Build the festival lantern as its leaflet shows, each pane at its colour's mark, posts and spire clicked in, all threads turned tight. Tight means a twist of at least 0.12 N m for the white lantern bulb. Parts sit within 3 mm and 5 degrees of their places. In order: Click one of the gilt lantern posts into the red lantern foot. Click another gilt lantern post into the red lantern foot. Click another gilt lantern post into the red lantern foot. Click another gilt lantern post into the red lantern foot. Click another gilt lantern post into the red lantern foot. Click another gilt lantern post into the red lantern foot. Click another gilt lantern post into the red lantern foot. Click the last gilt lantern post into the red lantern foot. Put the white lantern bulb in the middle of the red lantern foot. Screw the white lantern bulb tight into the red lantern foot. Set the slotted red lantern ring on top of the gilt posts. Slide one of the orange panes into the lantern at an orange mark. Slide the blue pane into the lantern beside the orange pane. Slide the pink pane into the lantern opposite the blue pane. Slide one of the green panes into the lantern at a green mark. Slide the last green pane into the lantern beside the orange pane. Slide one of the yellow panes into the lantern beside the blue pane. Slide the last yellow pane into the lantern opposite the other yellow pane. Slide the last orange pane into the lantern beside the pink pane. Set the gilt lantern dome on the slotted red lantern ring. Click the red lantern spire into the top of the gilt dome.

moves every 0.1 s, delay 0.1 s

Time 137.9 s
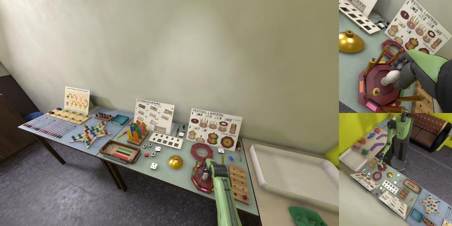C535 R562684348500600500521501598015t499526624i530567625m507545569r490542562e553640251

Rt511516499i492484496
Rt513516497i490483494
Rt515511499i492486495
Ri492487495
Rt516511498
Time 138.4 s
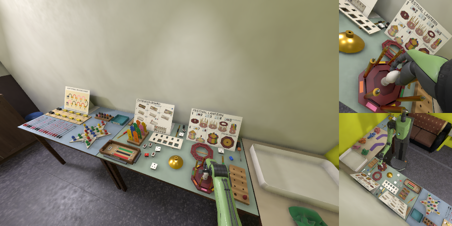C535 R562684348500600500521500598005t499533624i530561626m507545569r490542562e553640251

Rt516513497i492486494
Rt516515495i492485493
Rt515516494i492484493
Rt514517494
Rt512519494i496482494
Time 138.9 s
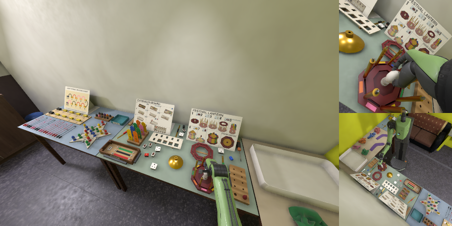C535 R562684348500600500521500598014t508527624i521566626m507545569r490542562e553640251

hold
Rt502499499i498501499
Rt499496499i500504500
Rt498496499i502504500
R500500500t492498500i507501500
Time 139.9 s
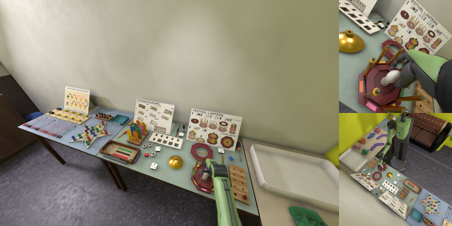C535 R562684348500600499521501598012t497528624i532565626m507545569r490542562e553640251

Rt514517498i490483495
Rt516510499i492486495
Ri492486495
Rt515511498
Rt515512497i492486494
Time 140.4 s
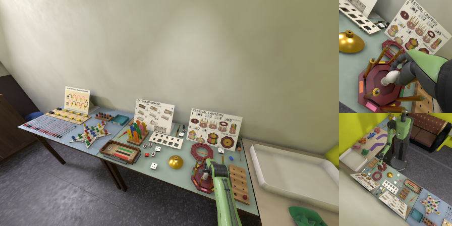C535 R562684348500600500521500598007t500532624i529561626m507545569r490542562e553640251

Rt516514495i492485493
Rt516515495i492485493
Rt515517494i493484493
Rt514518494i495482494
Ri497482494
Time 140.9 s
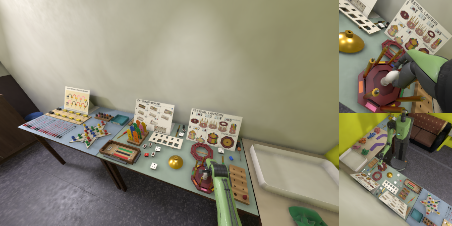C535 R562684348500600500521500598014t508526624i520567626m507545569r490542562e553640251

Rt503500500i498500500
Rt501497500i500503500
Rt499496500i500504500
Rt495497500i504502500
Rt489501500i511498500
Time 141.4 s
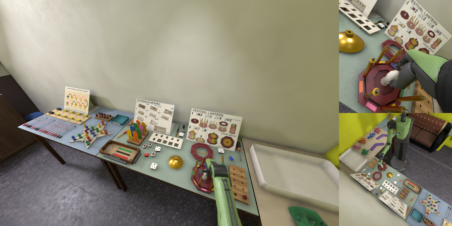C535 R562684348500600500521500598020t514523624i515571626m507545569r490542562e553640251

Rt484506500i515494500
R500500500t485509499i514491499
Rt494510499i506491499
Rt505513499i497488498
Rt512516499i491484496
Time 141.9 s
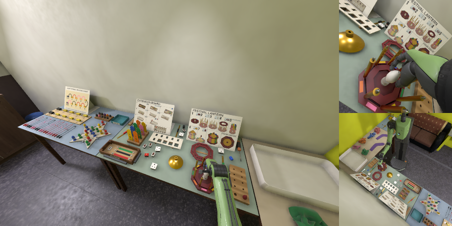C535 R562684348500600500521500598009t496530624i532563625m507545569r490542562e553640251

Rt516511500
Rt515511499
Rt516511498i493487495
Rt515512497i492486494
Rt515513496i491486493
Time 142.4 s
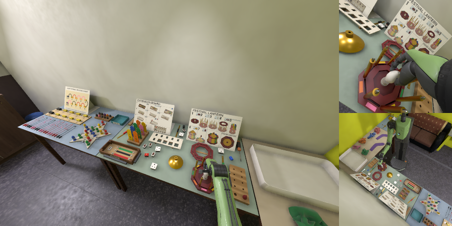C535 R562684348500600500521500598007t501531624i529562626m507545569r490542562e553640251

Rt515515495
Rt515516495i493484494
Rt513518494
Rt512519494i497482494
Rt504500499i497500499
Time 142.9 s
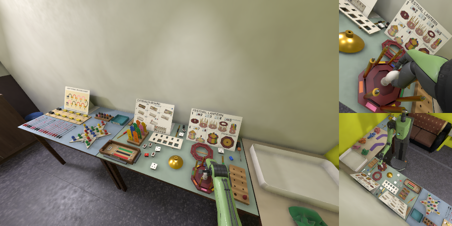C535 R562684348500600500521500598015t511526624i518567626m507545569r490542562e553640251

Rt502497499i498502499
Rt500495500i499504500
Rt498497500i502502500
Rt491499500i508500500
Rt486504500i514496500
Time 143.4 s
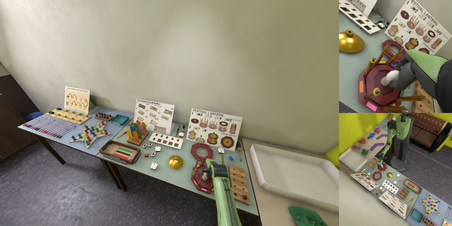C535 R562684348500600500521501598021t513522624i515571625m507545569r490542562e553640251

R500500500t484508500i515492500
Rt490510500i510491500
Rt500512500i500489499
Rt510515498i493485496
Rt514516497i490482494
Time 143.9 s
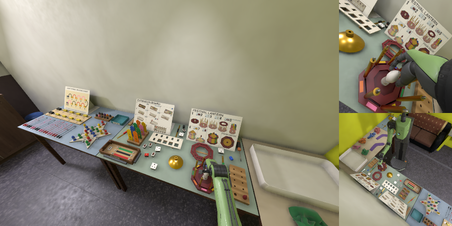C535 R562684348500600500521500598007t496532624i532562625m507545569r490542562e553640251

Rt516510499i492486495
hold
Rt516511498i492486494
Rt516513497i492486494
Rt516514495i492485493
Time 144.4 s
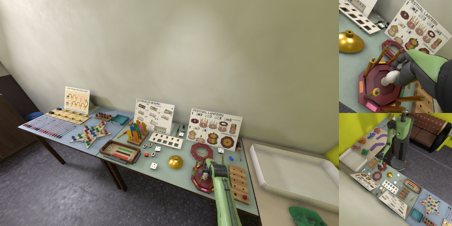C535 R562684348500600500521500598008t501530624i529562626m507545569r490542562e553640251

Rt515516495i492484494
Rt514517494
Rt512518494i495482494
Rt510519494
Rt502499499i497501499
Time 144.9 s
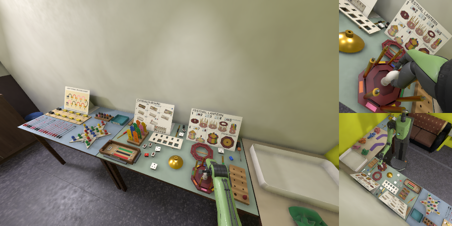C535 R562684348500600500521500598015t512526624i517567626m507545569r490542562e553640251

Rt500496499i499504499
Ri501504500
R500500500t494498500i506501500
Rt487502500i512497500
Rt483507500i515493500
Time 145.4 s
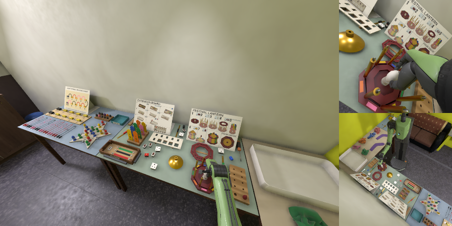C535 R562684348500600500521500598021t513522623i516571626m507545569r490542562e553640251

Rt486508500i513492500
R500500500t496510500i505490499
Rt507514499i496486497
Rt514517498i491483495
Rt515511499
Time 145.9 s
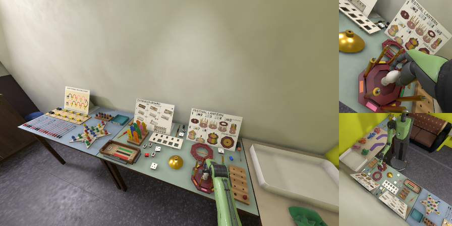C535 R562684348500600500521500598005t498533624i532560625m507545569r490542562e553640251

Rt515510499i491487495
hold
Rt515512497i491486494
Rt515514496i492486494
Rt515515495i492485494
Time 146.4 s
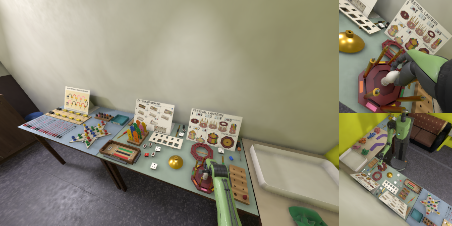C535 R562684348500600500521500598009t502530624i527563626m507545569r490542562e553640251

Rt515516494
Rt513518494i495482494
Rt511519494
Rt503500499i496500499
Rt501497499i499503499
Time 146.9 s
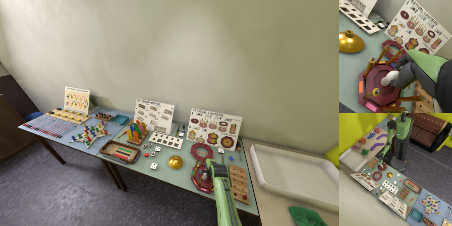C535 R562684348500600500521500598015t513526624i516567626m507545569r490542562e553640251

Rt500496499i500504499
Rt497497500i503502500
Rt490500500i509499500
Rt485505500i515495500
R500500501t485509500i515491500
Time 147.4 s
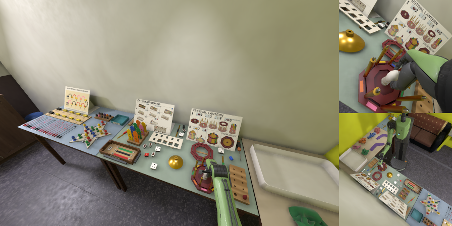C535 R562684348500600499521501598021t510522624i519571625m507545569r490542562e553640251

Rt492510500i508491500
Rt502512500i498488498
Rt511516499i491484496
Rt513516498i490483494
Rt515511499i492486495
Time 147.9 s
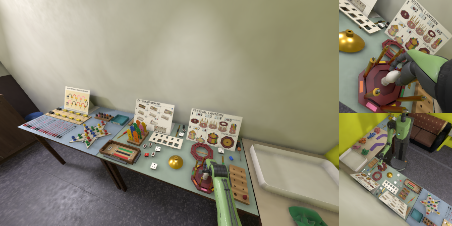C535 R562684348500600500521500598005t498533624i531561625m507545569r490542562e553640251

Rt516511499i493487495
Rt516511497i493486494
Rt516513496i492486494
Rt516515495
Rt515516495i493484494
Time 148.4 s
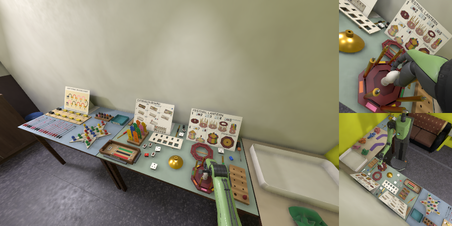C535 R562684348500600500521500598010t503529624i526564626m507545569r490542562e553640251

Rt514518494
Rt513519494i496482494
hold
Rt503499499i497502499
Rt500496499i499504499
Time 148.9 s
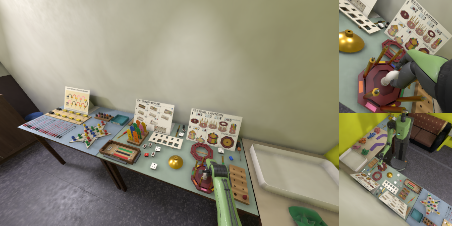C535 R562684348500600500521500598016t514525624i515567626m507545569r490542562e553640251

Rt498496499i501504499
Rt493499500i507501500
R500500500t486503500i513497500
Rt484508500i516493500
Rt488509500i511491500
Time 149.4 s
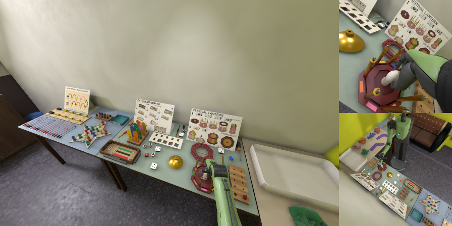C535 R562685348500600500521501598020t507522624i522571625m507545569r490542562e553640251

Rt498511500i502490499
Rt508515499i494485497
Rt514517498i491483495
Rt515511499i492486496
Rt515510499
